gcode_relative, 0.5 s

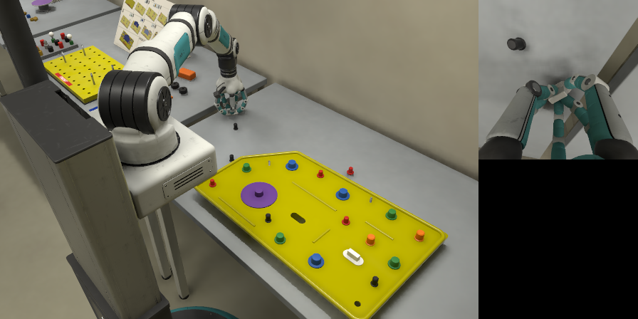R 620 417 -19, -1 0 -100, 51 86 0, 14, tips 0 -14 146, 28 -8 147, 7 11 144, -10 15 147, -27 -9 147. Base. Camera -239 -686 885, 48 60 -64, 75 -66 -6

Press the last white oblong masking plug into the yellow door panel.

G91 G1 X-0.3 Y-1.8 Z31.7 A0.0 B-0.2 C-0.5 S0.0
